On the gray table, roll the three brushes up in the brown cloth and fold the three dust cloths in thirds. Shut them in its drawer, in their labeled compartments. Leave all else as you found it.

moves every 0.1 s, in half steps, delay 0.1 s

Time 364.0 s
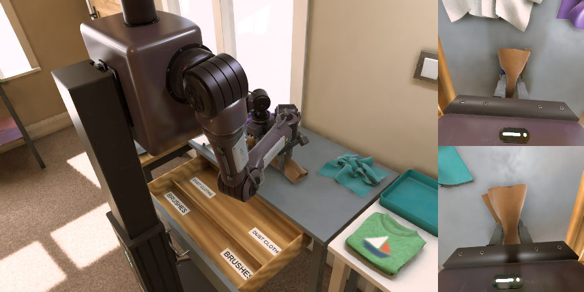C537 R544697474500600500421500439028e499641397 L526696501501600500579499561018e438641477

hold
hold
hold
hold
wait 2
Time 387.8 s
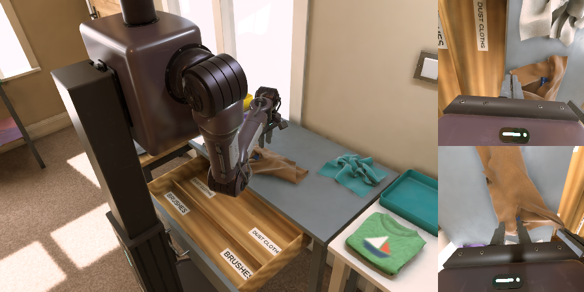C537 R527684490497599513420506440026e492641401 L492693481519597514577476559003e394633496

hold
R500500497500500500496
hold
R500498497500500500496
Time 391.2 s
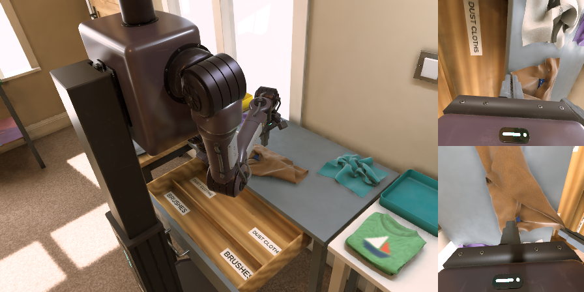C537 R527684490497599514420506440000e491641401 L487697482535590527572456554003e412618528

hold
hold
R496504499506500495500
R492512501514498491500
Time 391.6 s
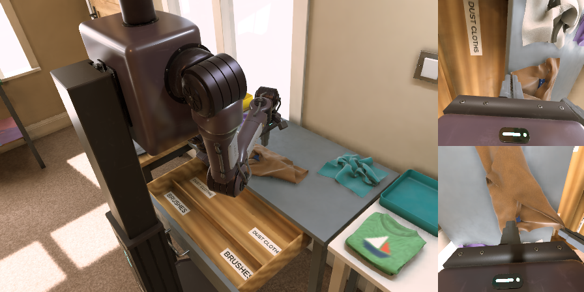C537 R527684491499599516420508440000e491641399 L487697482535590527572456554003e412618528

R490514503517498488500
R489512504517498488500
R484518505
R478524509502500501500
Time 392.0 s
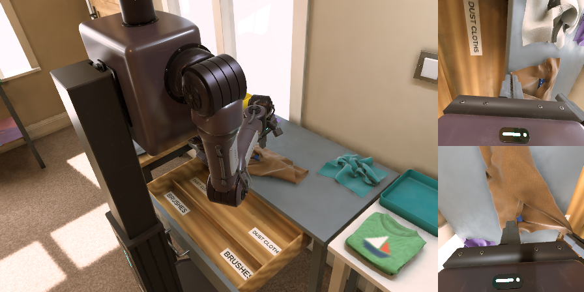C537 R525688492505597526422520441000e491642392 L487697481535590527572456554003e412618528

R479526511498500503500
R479526511498500503500
R484528505
R490530500
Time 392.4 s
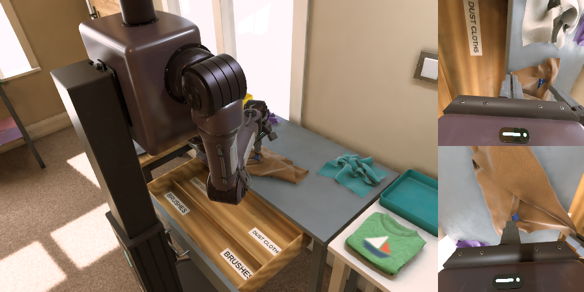C537 R520694494503597524422518440000e491642394 L487697482535590527572456554003e412618528

R497520498
R500506497
hold
hold
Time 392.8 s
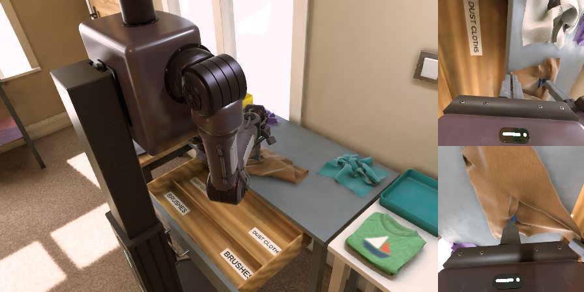C537 R520697494503597524422518440000e491642394 L487697482535590527572456554003e412618528

hold
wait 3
R499504489
R498510483
hold
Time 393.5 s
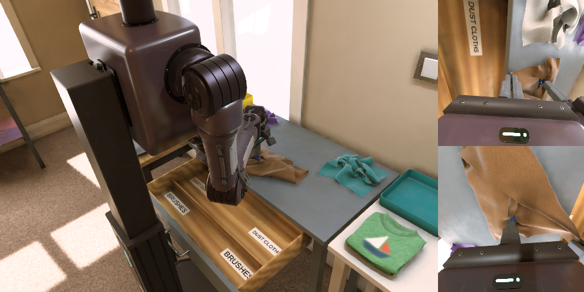C537 R520698493503597524422518440000e490642393 L487697482535590527572456554003e412618528

R499502494
hold
hold
hold
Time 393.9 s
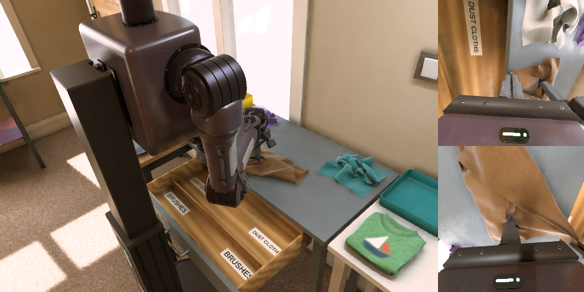C537 R520699492503597524422518440000e490642392 L487697482535590527572456554003e412618528

hold
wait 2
R498500499
R500502500
R500502500
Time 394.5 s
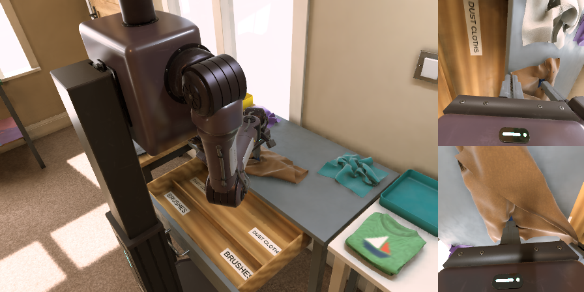C537 R520699492503597524422518440000e490642393 L487697482535590527572456554003e412618528

R501502498
R500504497
hold
hold
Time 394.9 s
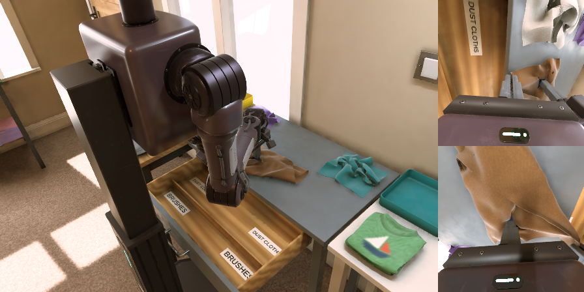C537 R520700493503597524422518440000e490642393 L487697482535590527572456554003e412618528

R501502498
hold
hold
hold
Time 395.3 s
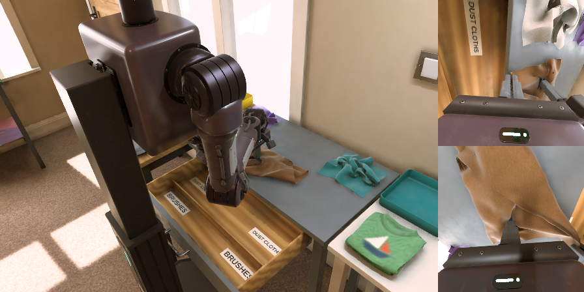C537 R520700493503597524422518440000e490642393 L487697482535590527572456554003e412618528

hold
hold
hold
hold
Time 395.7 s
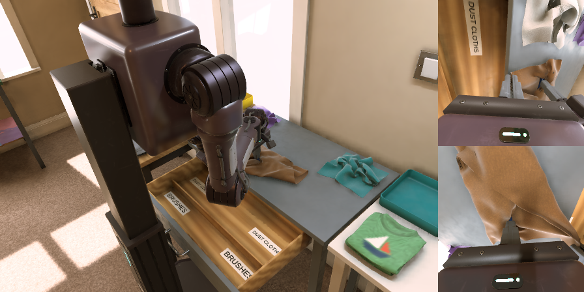C537 R520700493503597524422518440000e490642393 L487697481535590527572456554003e412618528

R504502495
R506502492
R506504489
R506504489
R507504490499502502500
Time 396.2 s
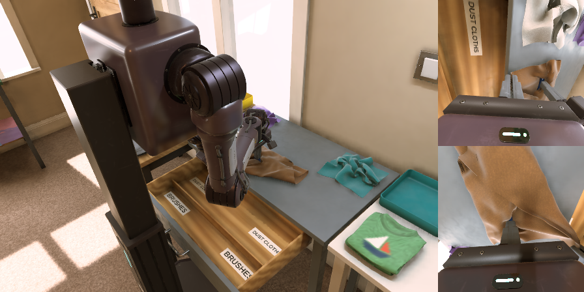C537 R521700492503597524422518440000e490642392 L487697482535590527572456554003e412618528

R507504490
R506506489
R506506489
R506504489
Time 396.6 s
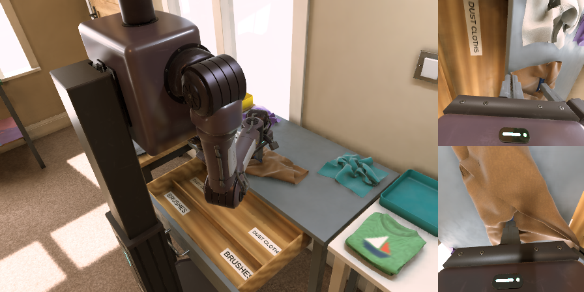C537 R522700491503597524421517441000e490642392 L487697482535590527572456554003e412618528

R506506489
R506506489
R506506489
hold
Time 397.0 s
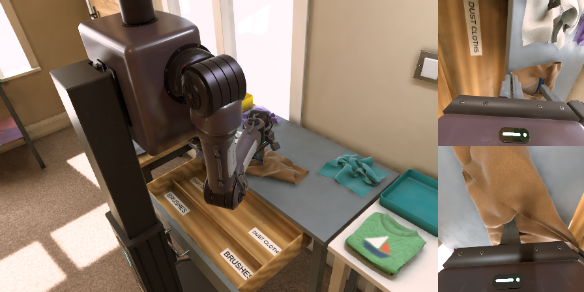C537 R523700489503597525421517441000e489642391 L487697482535590527572456554003e412618528

hold
R500506493
hold
hold
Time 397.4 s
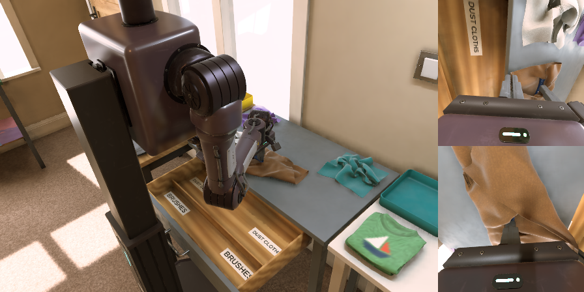C537 R523700489503597525421518441000e489642391 L487697482535590527572456554003e412618528

hold
hold
hold
hold
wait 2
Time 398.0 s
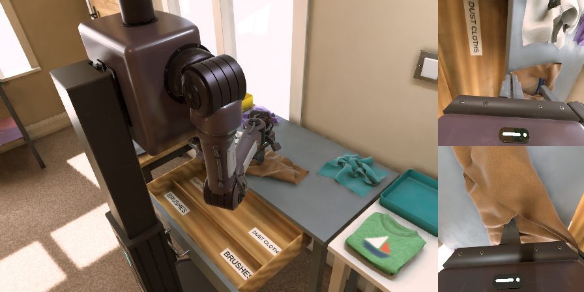C537 R523700489503597525421518441000e489642391 L487697481535590527572456554003e412618528

hold
hold
hold
hold
